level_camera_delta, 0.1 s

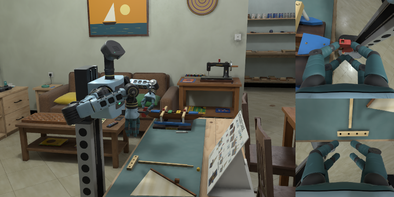R -86 526 1484, 0 100 0, -21 0 -98, 26, tips 19 -21 131, 19 21 131, -19 21 131, -19 -21 131. L -20 584 2161, -27 67 -69, -96 -16 22, 23, tips 19 20 131, 19 -19 131, -19 -4 131, -19 7 131. Base. Camera 687, 0 23 97, 100 2 0

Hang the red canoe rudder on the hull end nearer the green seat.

R500500500500500500501t500500500i500500500m500500500r500500500 L499506500500500500485t500490497i500517494m500516491r500485492 B500500500
